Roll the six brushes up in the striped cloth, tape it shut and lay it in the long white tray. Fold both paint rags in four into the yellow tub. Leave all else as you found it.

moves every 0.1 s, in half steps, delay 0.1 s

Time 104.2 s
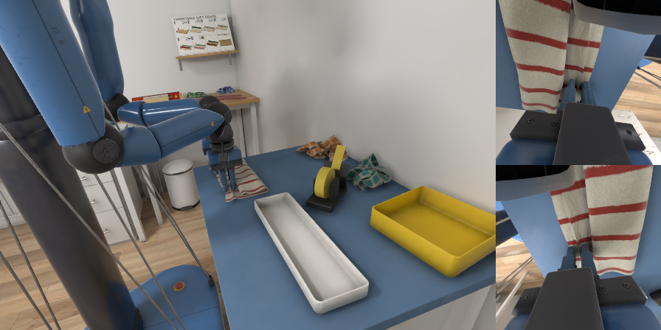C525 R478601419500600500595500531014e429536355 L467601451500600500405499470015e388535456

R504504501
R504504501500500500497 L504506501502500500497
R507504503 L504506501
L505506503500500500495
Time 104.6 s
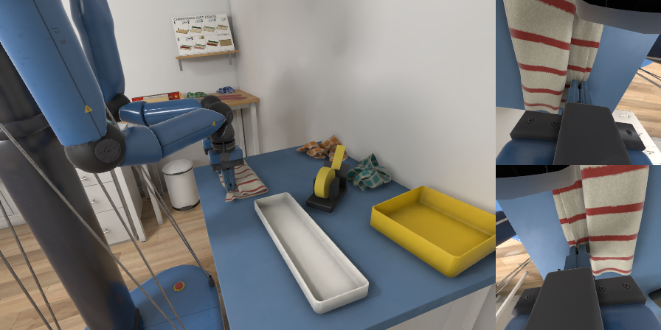C525 R479601419500600500595500530004e430536356 L468601451500600500405500470005e389535456

R504504501500500500495 L507506503
R506504501
hold
L502506502
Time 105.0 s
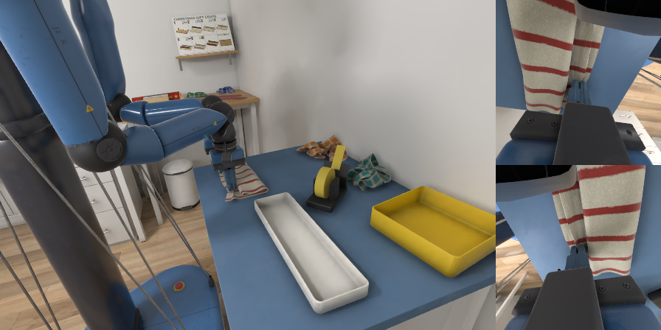C525 R479601419500600500595500530002e431535356 L469601451499600500405499470002e390535456

hold
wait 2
R502498500 L502500502500500498500
R502492500 L504492501
R502486500 L506486501
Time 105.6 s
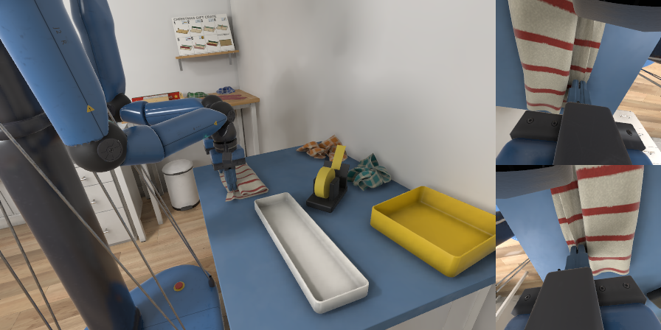C525 R480600419500600500595500530002e431536356 L469600452500600500405500470002e389535456

R502482500 L504484501
R502482500498500502500 L504482501500500502500
R504482501497500505500 L506480501499500504500
R509480502497500507500 L511480502497500507500
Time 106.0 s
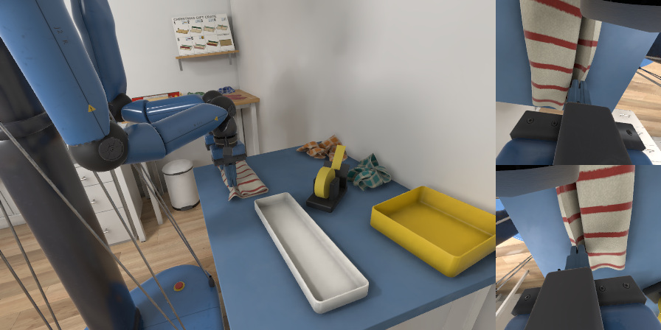C525 R480596419499600499595501530002e431535357 L470597452499600500405499470002e390535456

R513480503498500509500 L513480503498500509500
R515480505498500509500 L513480505498500509500
R515482505498500509500 L513482505498500509500
R515484503496502509500 L515484503498500509500
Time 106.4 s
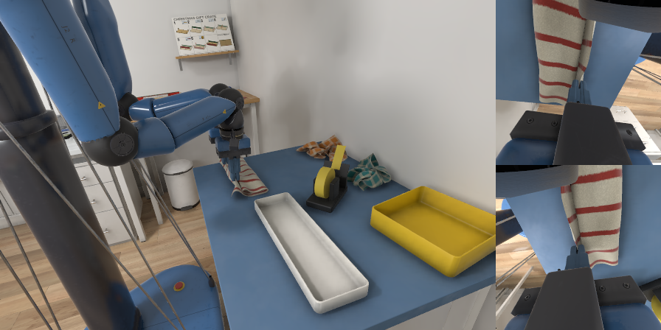C525 R483592420493600498595508530002e434535360 L473592453493600498405493470002e396536455

R515486503496500509500 L517486503498500511500
R517488505496500511500 L519488504496500511500
R519490504498500511500 L519490504496500509500
R522490506498500509500 L519490504498500509500
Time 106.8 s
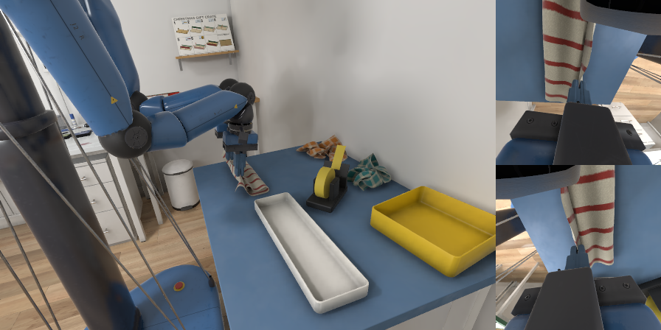C525 R487589421485599495594516530002e440534365 L477589454486599495406485470002e405536455

R519492504498500509500 L519492504498500509500
R511494502 L511494504
hold
hold
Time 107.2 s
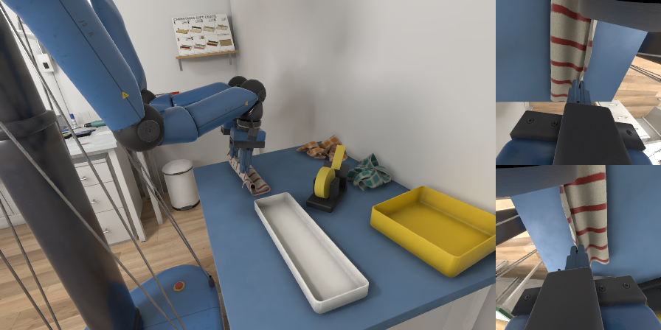C525 R490588422480598494593521530002e445532369 L480588455481598494406480471002e411535456

R498500500
R500500502498500500500 L502500500500500502500
R509502502497500507500 L509502502497500507500
R515502503496500511500 L515502503496500511500
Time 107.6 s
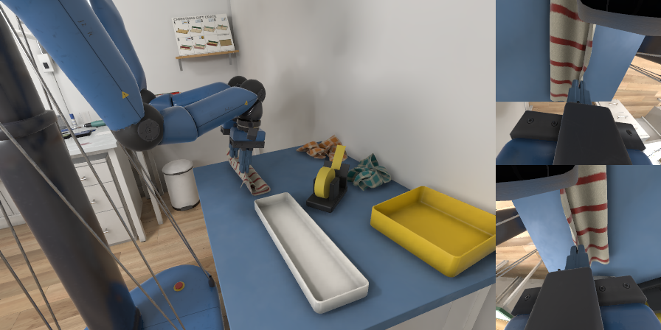C525 R490588422480598493593521529002e445532370 L480588454480598494407479471002e412535456

R519502504497500513500 L519502504497500513500
R517502505497500513500 L517502505497500513500
R515502503496500511500 L515502503496500511500
R515502503496500511500 L513502503496500511500
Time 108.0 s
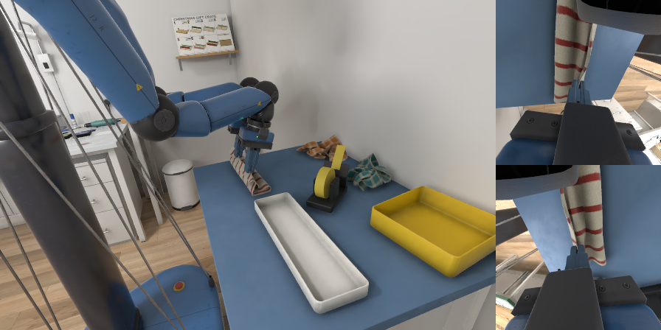C525 R494589423470595490591531529002e452529374 L484589456471595490409469472002e420533456

R513502503496500511500 L509502502498500509500
R511502504496500511500 L506502501499500504500
R506500501
hold
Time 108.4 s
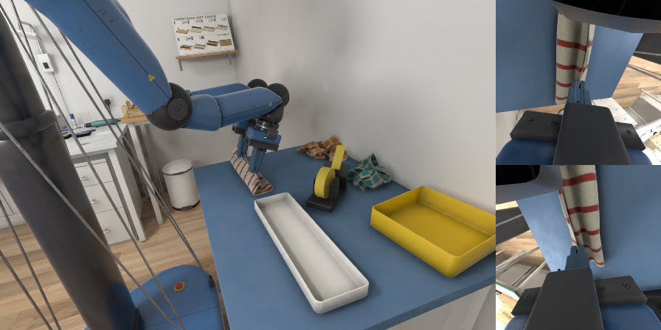C525 R497589424462592488588540528002e458525379 L486589456466593489411464472002e426532457

hold
hold
R500500500 L500500500
hold
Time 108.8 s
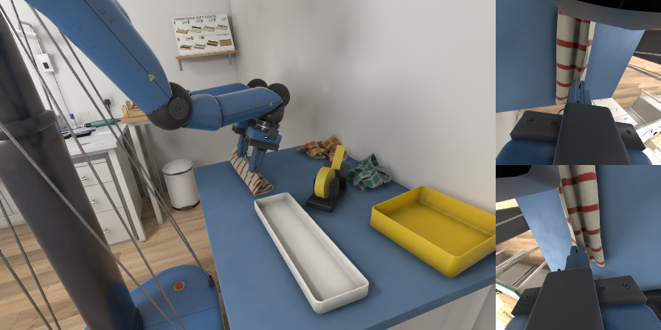C525 R497589424463592488588539528002e459525379 L486589456466593489411464472002e426532457

hold
hold
R507502503502500498500 L509502502500500502500
R513504503503500495500 L517504505
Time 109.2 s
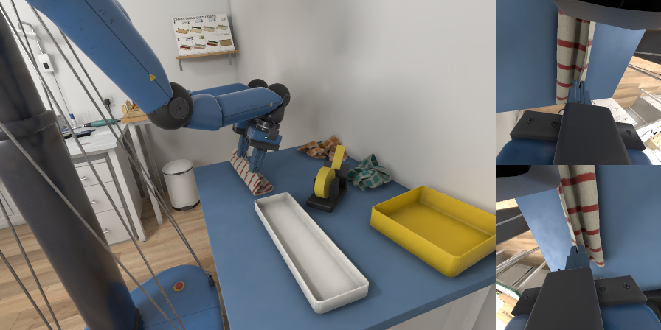C525 R497589424463592488588539528002e459525379 L486589456466593489411464472002e426532457

R515506503 L519506504
R515508503 L517508505500498502500
R513508503 L515508505
R513508503500500502500 L513508503498500502500
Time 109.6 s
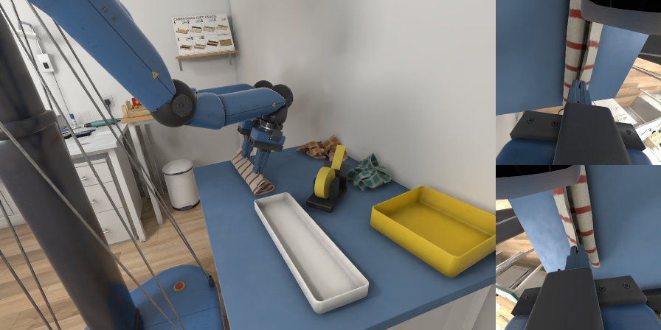C525 R500591425464593489588537528002e461524380 L490591457464593489412463471002e431530458

R513508503 L513506502498500502500
R513508503498500502500 L511506502498500502500
L507504503
L502502502500500502500
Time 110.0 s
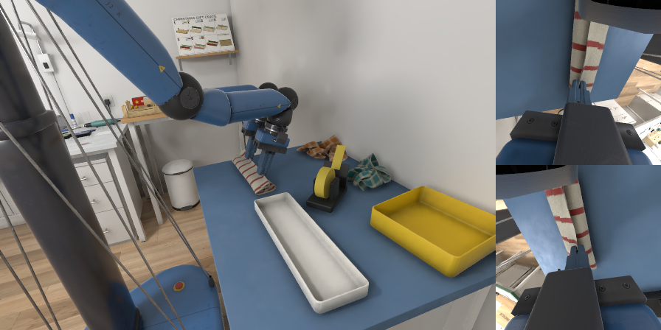C525 R503593425463592488588539528002e465521382 L493593458463592488412461472002e436528458

hold
hold
hold
R500500500
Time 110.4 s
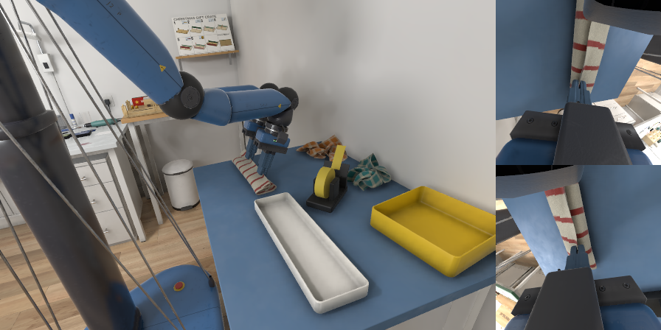C525 R503593425463592488588539528002e465521383 L493593458462592488413460472002e437528458

hold
R500500500500500500510 L500500500500500500510
R500500500500500500505 L500500500500500500505
R500498500500500500506 L500500500500500500506
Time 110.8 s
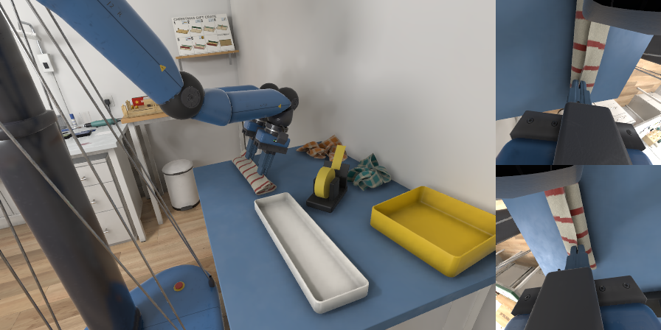C525 R503593425463592488588539528002e465521383 L493593458462592488413460472002e436528458

R500498500
hold
R500500500
R500500500500500500504 L500498500500500500506
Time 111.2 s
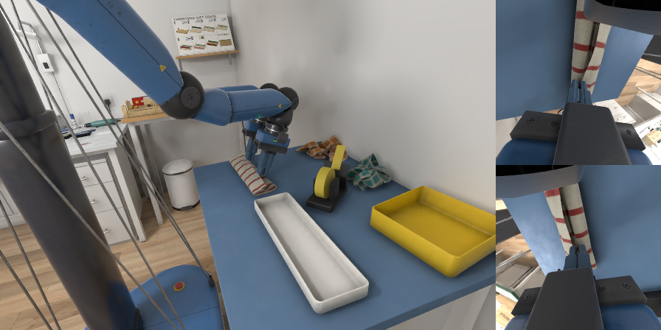C525 R503593425463592488588539528006e465521383 L493593458462592488413460472006e437528458

hold
R502500502500500500504 L502500500500500500503
hold
R502500500500500500503 L502500500500500500503
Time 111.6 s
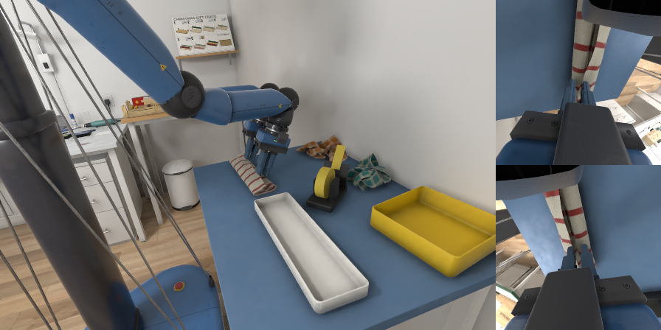C525 R504593426463592488588539528014e465520383 L493593458462592488413460472013e437527458

R502500500 L502500500
R502500502 L504500501
R507500503 L507500503500500498500
R511502502502500498504 L511500504501500496505
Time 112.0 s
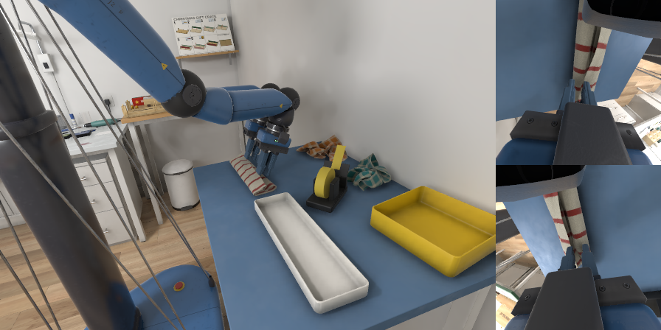C525 R504593426463592488588539528017e466520383 L494593458462592488413460472016e438527458

R517502503501500496500 L515502505
R519502504501500496500 L519502504502500498500
R522500506501500496500 L521502504501500496500
R522500506501500496504 L522500506501500494504
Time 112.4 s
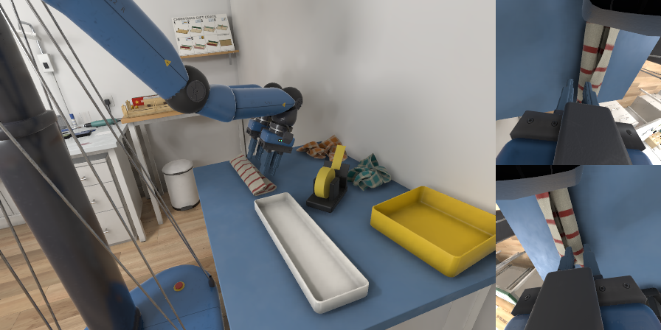C525 R508593427465593489589536528021e468518384 L498594459465593489412463472021e440526459

R524500505503500493500 L522500508502500491500
R524496505504500489504 L522498506504500491504
R517492505504500489500 L519492504504500489500
R511488502504500489505 L513486502503500487505
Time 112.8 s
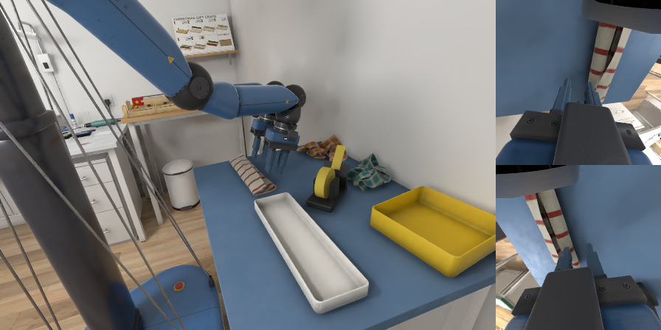C525 R513593428471595491591530529029e470517385 L503593461470595491409469471029e442525459

R508476500503502487500 L506476501503500487500
R504468501503502487500 L504468501504500489500
R500476502 L502476502503500493500
hold
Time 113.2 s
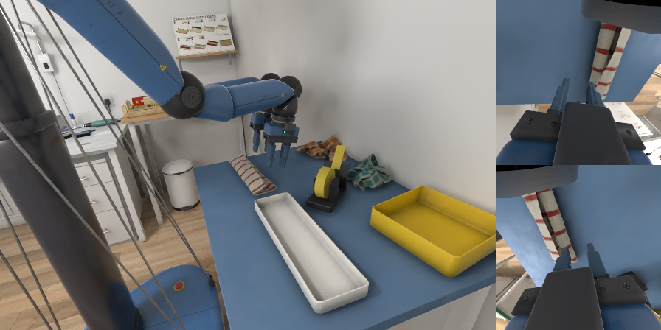C525 R515588428480598494593521529034e465521382 L505588461479598494407478470034e438527458

L500500500
hold
R500500498500500498503 L498500498500500498503
R483500497502500491500 L485500495502500491500
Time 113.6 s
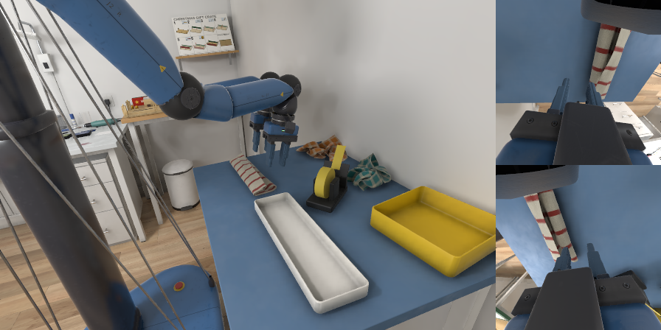C525 R515588428480598494593521529034e465521382 L505588461480598494407479470034e437527458

R466500495505500485506 L469498490505502485506
R458498492506502480500 L463498487506502480500
R460498492506502480500 L463498487506502480500
R463500491506502480500 L465500491506502480500
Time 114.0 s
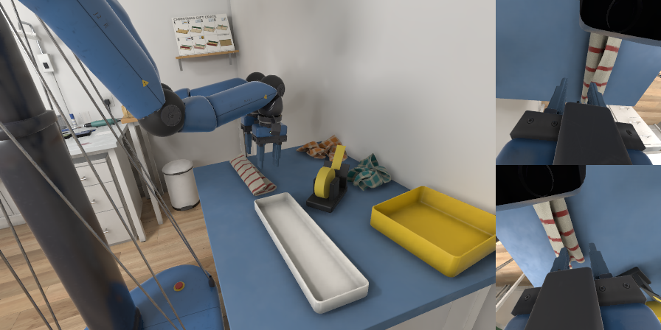C525 R508587427492600498595509529040e455527376 L498587459491600497405491471040e426532457

R468502492505500483500 L470504492505500483500
R470506492505500483500 L470508492505500485500
R470512492505500485503 L470510494505500485503
R476514495503500487500 L476514495503500485500
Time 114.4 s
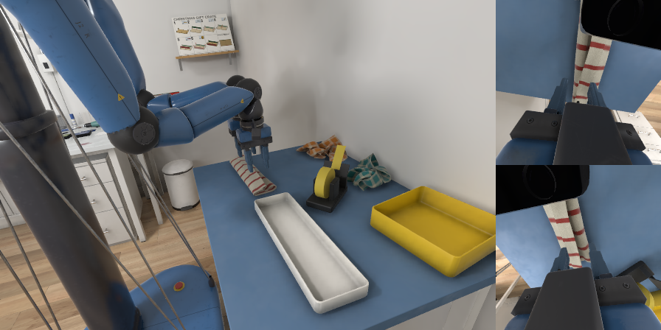C525 R501588425506600502596494528040e443533368 L491589457505600502404505471040e411535455

R485516497503500487500 L485516495503500487500
R491516498502500491500 L491516498502500491500
R496518499 L496516499
R500518500 L500518500
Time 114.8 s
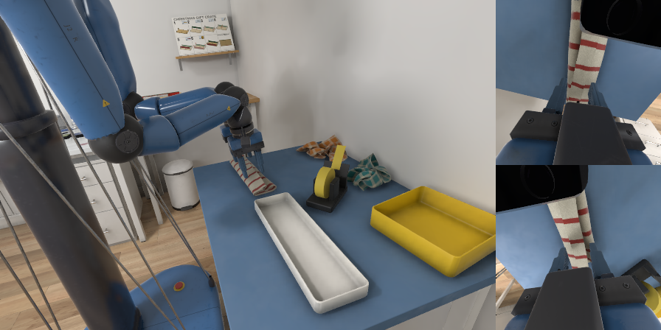C525 R497592424513599504595486528043e437534363 L488592456513599504405514471043e401536455

R500518500 L500518500
R500510500 L500510500
hold
hold
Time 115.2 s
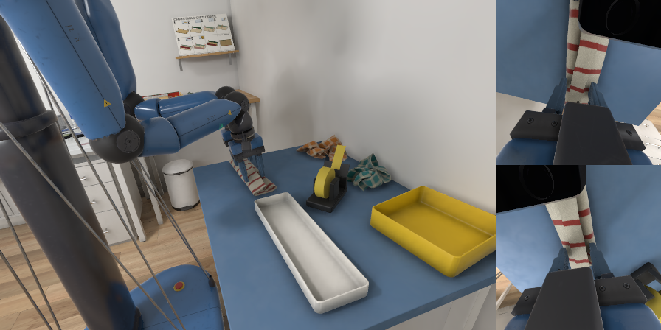C525 R498595424513599504595487528043e437534363 L488595456513599504405513471043e401536455

R500498500500500500491 L500500500500500500491
R500500500 L500500500
hold
hold
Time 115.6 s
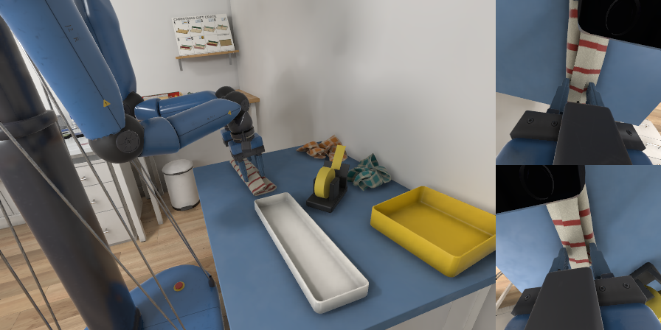C525 R498595424513599504595486528042e437534363 L488595456513599504405513471034e401536455

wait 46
R500500500500500500491 L500500500500500500490
hold
hold
hold
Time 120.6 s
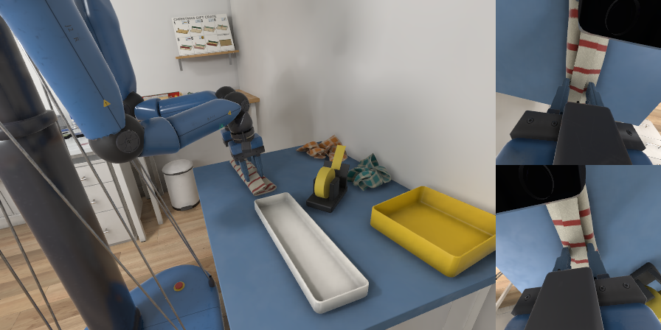C525 R498595424513599504595487528034e437534363 L488595456513599504405513471034e401536455

hold
hold
R500498500500500500490 L500500500500500500492
R498498500500500500490
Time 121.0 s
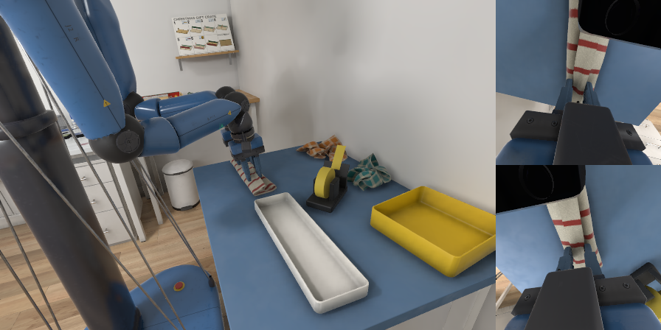C525 R498595424513599504595487528025e437534363 L488595456513599504405513471024e401536455

hold
hold
R500500500500500500494 L498500500500500500492
hold
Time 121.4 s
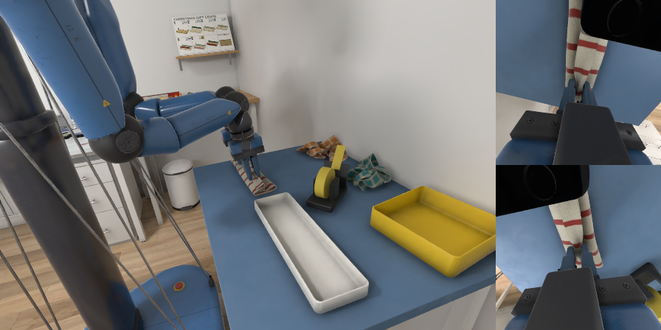C525 R497595424513599504595487528015e437534363 L488595456513599504405513471016e401536455

hold
R500502500500500500495 L500500500500500500495
L500500500500500500495
R500504498
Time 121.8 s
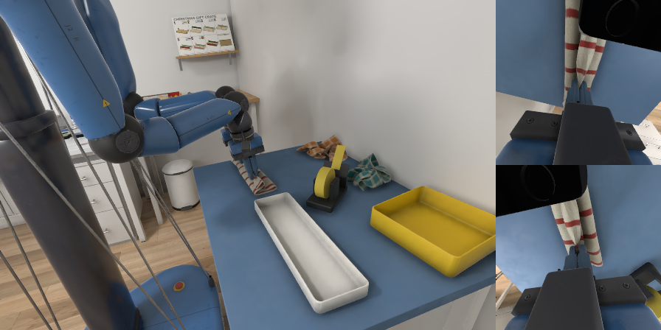C525 R497594425513599504595486528005e437534363 L488594456513599504405514471003e401536455

L498504500
hold
hold
hold
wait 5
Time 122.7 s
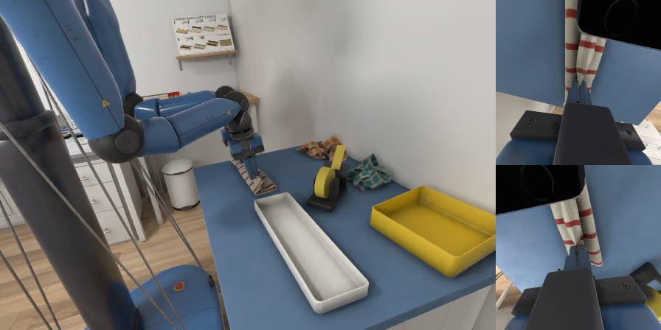C525 R497594425513599504595486528005e437534362 L488594456513599504405514471003e400536455

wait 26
L500504500
hold
hold
hold
hold
hold
hold
hold
hold
hold
hold
hold
hold
hold
R495494497 L496496499
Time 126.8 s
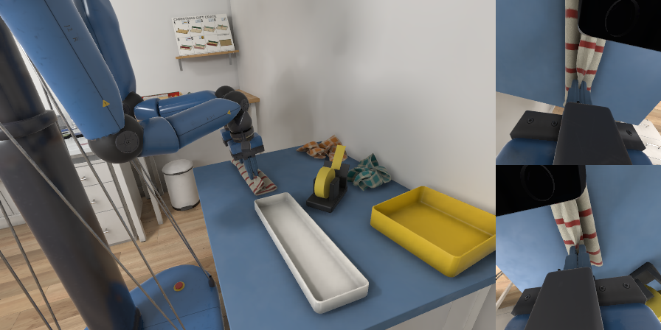C525 R497594425513599504595486528005e437534362 L488594456513599504405514471003e401536455

R491486496 L491486498
R489484496 L487482498
R487484497502500498500 L485482497
R483484497 L483484495502500498500
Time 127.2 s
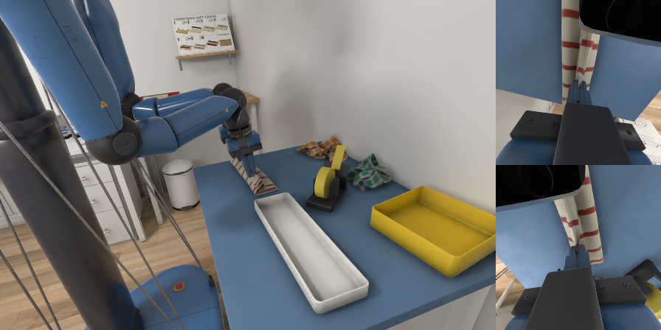C525 R495592424513599504595486528005e435535361 L486592456513599504405513471003e399536455

R480484494501500496500 L480486494501500496500
R476488493 L478488494501500496500
R476490495500500498500 L478490494
R485494497 L485494497
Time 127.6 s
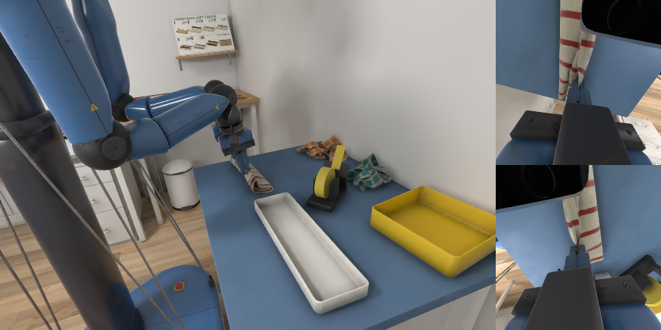C525 R491589423516599505595483528005e432535358 L481589454516599505406516471003e393536455

L496498499
R500500500
hold
hold
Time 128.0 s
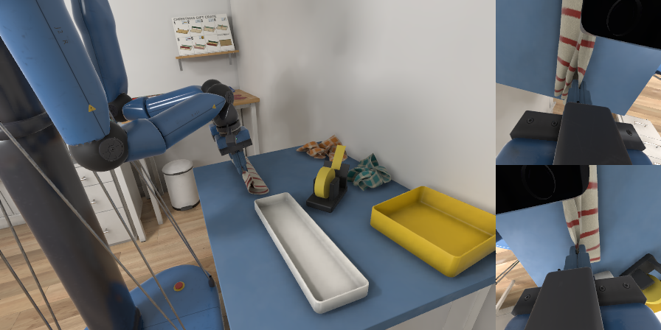C525 R490588422516599505595483528005e431535357 L480588454516599505406516471003e392535456

hold
hold
R500500500502500498521
hold
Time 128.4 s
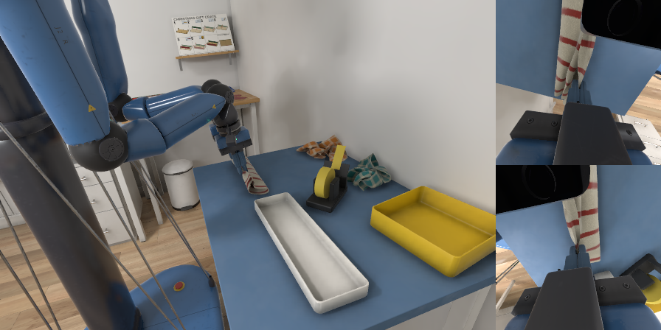C525 R490588422516599505595483528005e431535357 L480588454516599505406516471003e392535456

R500500500500500500500
hold
hold
hold
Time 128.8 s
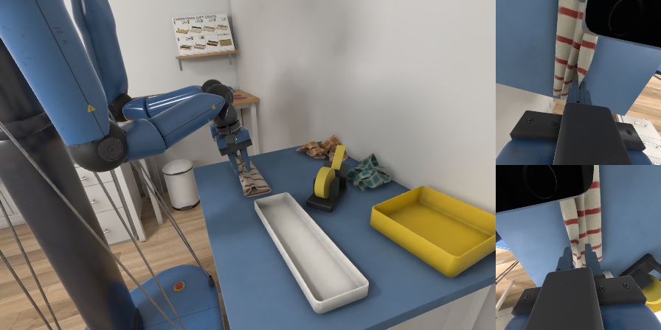C525 R490588422516598505594483528026e431535357 L480588454516599505406516471003e392535456

hold
hold
R496496499498500502500 L487502497
R493492497499500504503 L476502495500500502500
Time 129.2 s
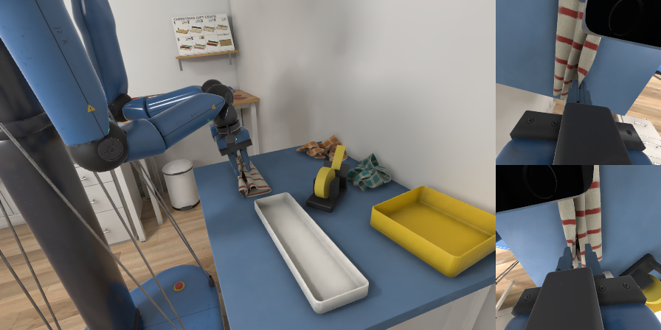C525 R489588422516599505595483528026e431535357 L480588454516599505406516471003e392535456

R491492498 L474504493499500504500
R489494498498500502505 L476506495
R487496497499500504500 L478508494499500504500
R485496497499500504506 L483508495
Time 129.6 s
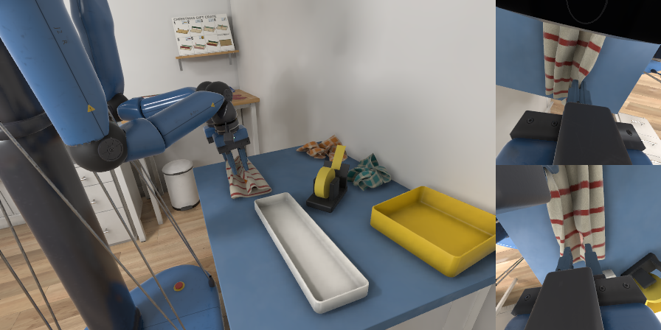C525 R487587422514599504595486528026e431535356 L474590453513599504405514471003e388535456

R483498495 L485512495499500504500
R481498496498500502508 L485514495
R478498494499500504500 L485516497498500502500
R478498494 L487514498498500502500
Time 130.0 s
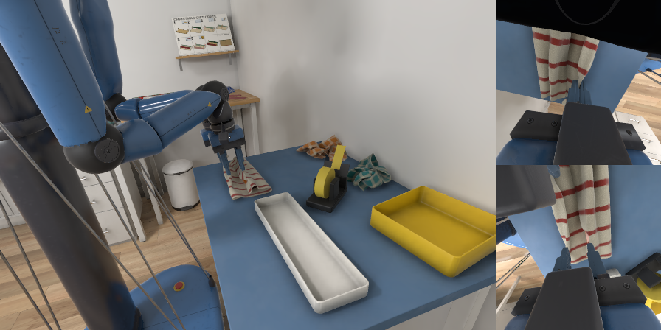C525 R483586421511599503595488528034e429536355 L471592451511599503405511471003e386535456

R487500497500500502500 L492508500
L498504498
hold
R500500500
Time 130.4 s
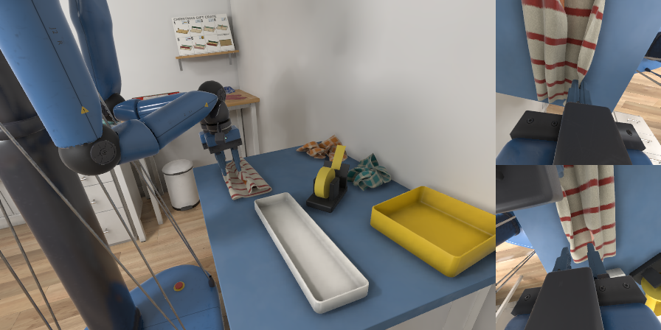C525 R481586420510599503595489528034e428536354 L470594451510599503405510471003e384535457

hold
R494510499498500502500
R487524497497500507500
R485528497498500509500
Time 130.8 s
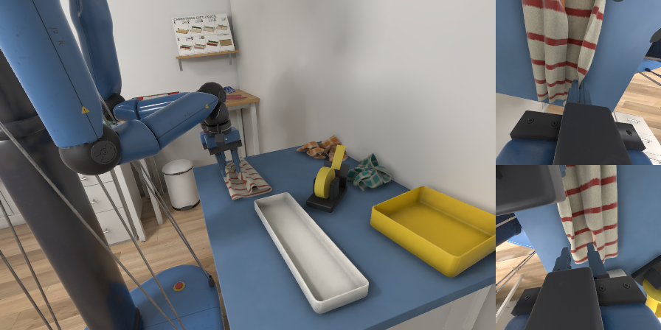C525 R480589420507600502596492528034e428536354 L470594451510599503405510471003e384535457

R489528496498500509500
R493526497499500506500
R498524498499500504500
R500522500
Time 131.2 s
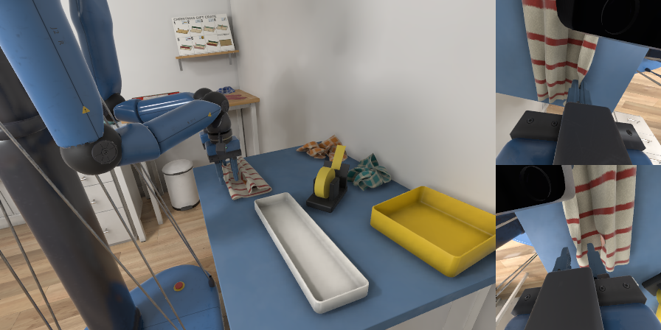C525 R478594419503600501596497528034e429536354 L470594451510599503405510471003e384535457

R500522500498500502500
R500520500499500504500
R500518502
R500512500500500502500
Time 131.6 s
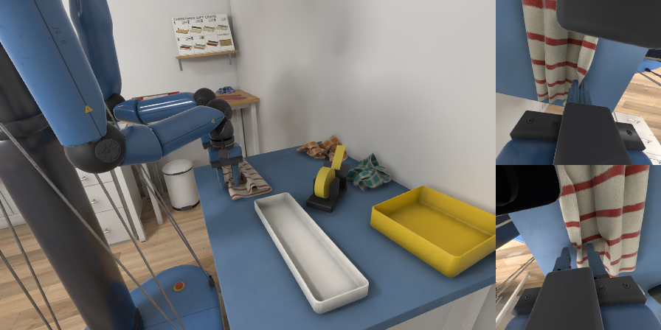C525 R478599419500600500596500528034e430536355 L470594451510599503405510471003e384535457

hold
R500500500
hold
R500500500500500500484
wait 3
